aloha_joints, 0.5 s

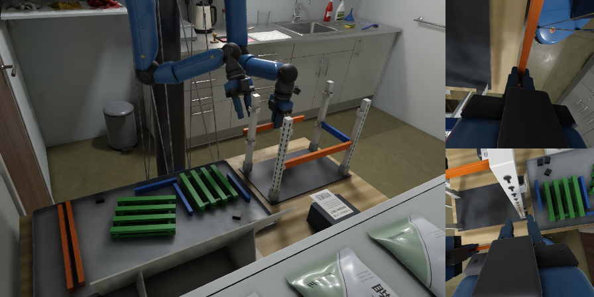R joints -41 -7 120 -32 -91 50, 440 -61 222, 59 -18 -79, -29 -96 1, 31. L joints -12 5 96 0 -105 -94, 443 139 111, -8 2 -100, -96 28 8, 12. Torso joints 845. Base. Camera 1064 -825 730, -57 60 -56, 70 71 5
[-0.211, 0.088, 1.669, -0.005, -1.835, -1.642, 0.12, -0.709, -0.115, 2.099, -0.551, -1.588, 0.880, 0.33, 0.845, 0.000, 0.000, 0.000]

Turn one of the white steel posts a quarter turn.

[-0.211, 0.087, 1.672, -0.005, -1.836, -1.642, 0.00, -0.611, -0.085, 2.000, -0.507, -1.474, 0.843, 0.33, 0.845, 0.000, 0.000, 0.000]
